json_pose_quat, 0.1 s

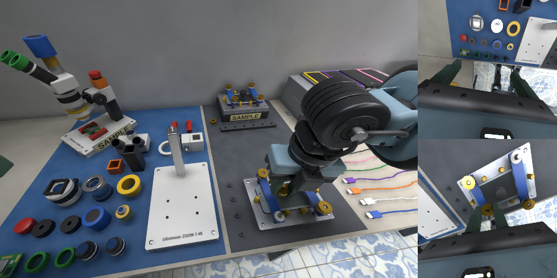R 387 -173 85, 1 1 -100, -10 -100 -1, 27. L 335 300 264, 1 1 -100, 0 -100 -1, 110. Base. Camera 223 -2 412, 71 -2 -71, -3 -100 0
{"right": {"position": [0.387, -0.173, 0.085], "rotation": [0.003, -0.999, 0.048, -0.005], "gripper": 0.027}, "left": {"position": [0.335, 0.300, 0.264], "rotation": [0.004, -1.000, -0.001, -0.004], "gripper": 0.110}, "base": [0.000, 0.000, 0.000]}

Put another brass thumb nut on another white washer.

{"right": {"position": [0.353, -0.167, 0.085], "rotation": [0.003, -0.995, -0.096, 0.000], "gripper": 0.015}, "left": {"position": [0.334, 0.300, 0.264]}}
